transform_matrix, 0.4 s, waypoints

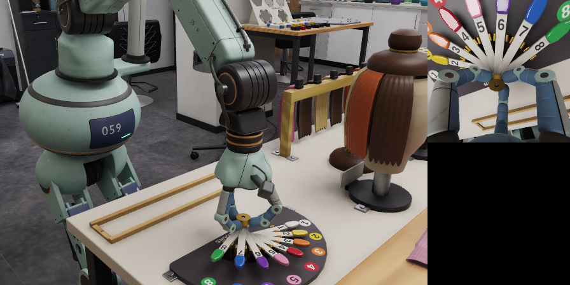R 602 -127 38, 0 1 -100, -86 -50 0, 18, tips 0 -19 132, 14 6 132, -8 14 130. Base. Camera 995 -644 448, -62 70 -36, 75 67 1
matrix: 0.502 -0.865 0.000 0.602 -0.865 -0.502 0.009 -0.127 -0.008 -0.004 -1.000 0.038; gripper: 0.018; thumb: 0.000 -0.019 0.132; index: 0.014 0.006 0.132; middle: -0.008 0.014 0.130
base: 0.000 0.000 0.000

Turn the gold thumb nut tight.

matrix: -0.019 -1.000 -0.003 0.602 -1.000 0.019 0.009 -0.124 -0.009 0.003 -1.000 0.038; gripper: 0.003; thumb: 0.000 -0.013 0.129; index: 0.010 0.009 0.131; middle: -0.006 -0.001 0.125
base: 0.000 0.000 0.001
